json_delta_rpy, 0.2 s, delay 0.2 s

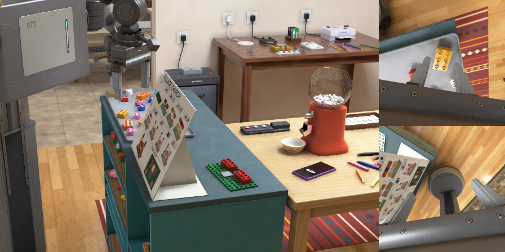R 455 -38 363, 0 0 -100, 0 -100 0, 110. L -221 759 49, 0 0 -100, -30 95 0, 44. Base. Camera 1295 -1184 803, -47 81 -36, 86 51 2

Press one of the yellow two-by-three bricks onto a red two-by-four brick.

{"left": {"position": {"x": 0.1, "y": -0.3, "z": -6.6}}}
